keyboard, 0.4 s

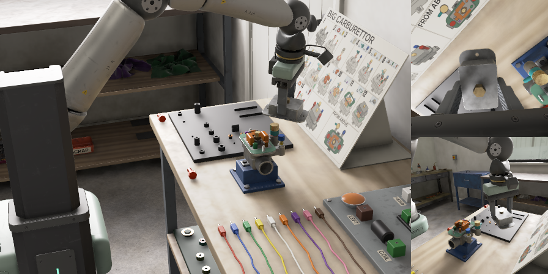R 172 663 1521, -4 99 12, -40 9 -91, 53. Camera 1649, -2 44 90, 100 3 0

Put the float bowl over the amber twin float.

> a22 r30 s34 k2 e16 x4
